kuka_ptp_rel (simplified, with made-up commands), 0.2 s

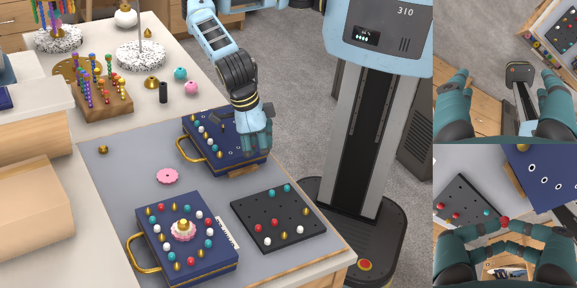R joints 89 51 -91 96 -73 79 26, 482 -160 106, -9 33 -94, -96 -29 -1, 8, tips 19 -12 108, 19 12 108, -19 6 108, -19 -6 108. L joints 145 39 -125 84 -51 98 -55, 474 234 343, 0 0 -100, 0 -100 0, 112, tips 19 66 131, 19 -66 131, -19 -66 131, -19 66 131. Torso joints 618. Base. Camera 1408 128 920, -71 -31 -64, -42 90 3

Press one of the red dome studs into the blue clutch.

R: PTP_REL {A1 -0.61, A2 8.20, A3 0.57, A4 4.94, A5 0.71, A6 2.24, A7 -6.42}
R: GRIP(0.0)
